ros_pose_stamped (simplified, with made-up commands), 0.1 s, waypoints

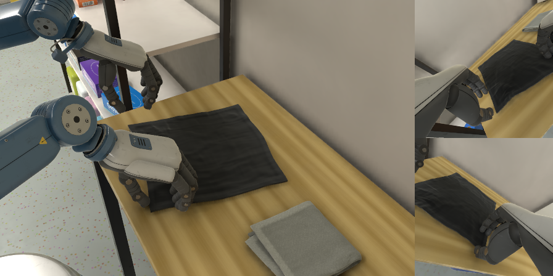R 392 -385 23, 4 -3 -100, 88 -46 5, 43, tips 22 34 177, 30 99 178, 6 99 178, -18 100 173, -39 103 155. L 513 -141 71, 4 -3 -100, -87 49 -5, 43, tips 21 -34 177, 30 -99 178, 6 -99 178, -18 -99 173, -39 -103 155. Camera 74 -869 657, 52 55 -65, 72 -70 -2
right_pose: {position: {x: 0.3916, y: -0.3854, z: 0.0231}, orientation: {x: 0.855, y: 0.518, z: 0.012, w: 0.024}}
right_gripper: {position: 0.0434}
right_thumb: {thumb_x: 0.0215, thumb_y: 0.0341, thumb_z: 0.1766}
right_index: {index_x: 0.0297, index_y: 0.0988, index_z: 0.1780}
right_middle: {middle_x: 0.0058, middle_y: 0.0988, middle_z: 0.1780}
right_ring: {ring_x: -0.0176, ring_y: 0.0997, ring_z: 0.1727}
right_little: {little_x: -0.0394, little_y: 0.1028, little_z: 0.1550}
left_pose: {position: {x: 0.5128, y: -0.1409, z: 0.0713}, orientation: {x: -0.502, y: 0.864, z: -0.023, w: 0.008}}
left_gripper: {position: 0.0433}
left_thumb: {thumb_x: 0.0214, thumb_y: -0.0344, thumb_z: 0.1768}
left_index: {index_x: 0.0297, index_y: -0.0989, index_z: 0.1780}
left_middle: {middle_x: 0.0059, middle_y: -0.0992, middle_z: 0.1781}
left_ring: {ring_x: -0.0176, ring_y: -0.0991, ring_z: 0.1726}
left_little: {little_x: -0.0393, little_y: -0.1027, little_z: 0.1550}

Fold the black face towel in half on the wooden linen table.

right_pose: {position: {x: 0.3916, y: -0.3844, z: 0.0204}, orientation: {x: 0.855, y: 0.517, z: 0.013, w: 0.026}}
right_gripper: {position: 0.0441}
right_thumb: {thumb_x: 0.0228, thumb_y: 0.0342, thumb_z: 0.1773}
right_index: {index_x: 0.0297, index_y: 0.0990, index_z: 0.1781}
right_middle: {middle_x: 0.0058, middle_y: 0.0987, middle_z: 0.1787}
right_ring: {ring_x: -0.0176, ring_y: 0.0993, ring_z: 0.1727}
right_little: {little_x: -0.0393, little_y: 0.1026, little_z: 0.1550}
left_pose: {position: {x: 0.5144, y: -0.1438, z: 0.0719}, orientation: {x: -0.505, y: 0.862, z: -0.024, w: 0.011}}
left_gripper: {position: 0.0431}
left_thumb: {thumb_x: 0.0216, thumb_y: -0.0341, thumb_z: 0.1770}
left_index: {index_x: 0.0297, index_y: -0.0990, index_z: 0.1781}
left_middle: {middle_x: 0.0059, middle_y: -0.0996, middle_z: 0.1777}
left_little: {little_x: -0.0392, little_y: -0.1026, little_z: 0.1550}
